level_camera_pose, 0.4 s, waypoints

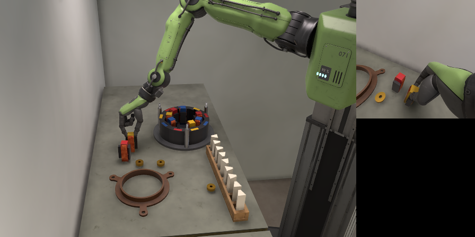R -156 648 999, 2 97 -24, -100 0 -8, 5, tips 15 34 124, 16 64 125, 7 44 67, -10 41 59. Base. Camera 725, 1 50 86, 100 -2 0
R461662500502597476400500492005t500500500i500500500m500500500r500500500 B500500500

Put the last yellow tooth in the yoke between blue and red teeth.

R461656500502597476400500492000t508538480i508462479m500500497r500501497
